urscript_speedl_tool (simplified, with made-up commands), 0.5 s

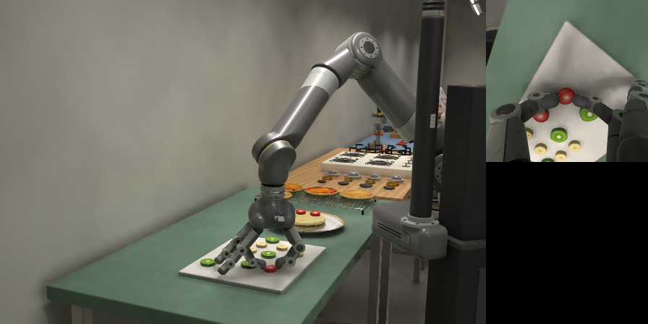R 69 486 1315, -2 100 0, -99 -2 -11, 21, tips 0 -25 158, 30 117 163, 0 20 161, -30 122 160. Base. Camera 510, 0 17 99, 100 -1 0

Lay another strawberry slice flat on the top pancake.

speedl(in_tool([-0.035, -0.013, -0.050, 0.00, 0.00, 0.23]), a=5)
rq_move(224)
set_thumb([0.000, 0.000, 0.000])
set_index([0.000, 0.000, 0.000])
set_middle([0.000, 0.000, 0.000])
set_ring([0.000, 0.000, 0.000])
set_base([0.000, 0.000, 0.000])
